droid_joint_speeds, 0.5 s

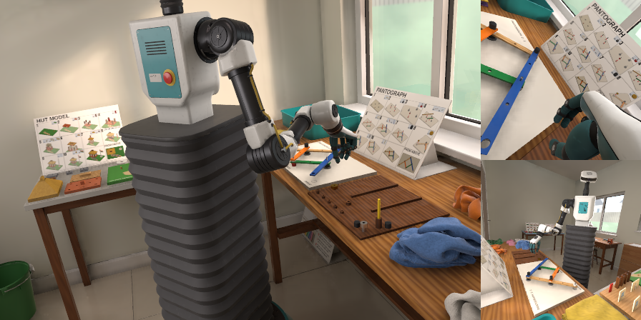R joints -13 19 114 8 -65 18, 384 -323 107, 0 0 -100, 99 -15 0, 25, tips 14 27 124, 24 67 125, 6 67 125, -10 40 66, -22 39 60. Torso joints 443. Base. Camera -906 -893 634, 74 59 -34, 58 -80 -12

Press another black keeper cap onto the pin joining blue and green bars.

[0.00, 0.00, 0.00, 0.00, 0.00, 0.00, 0.74, 0.000, 0.000, 0.000, 0.000, 0.000, 0.000, 0.000, 0.000, 0.000, 0.000, 0.000, 0.000, 0.000, 0.000, 0.000, 0.000, 0.000, 0.000, -0.572]
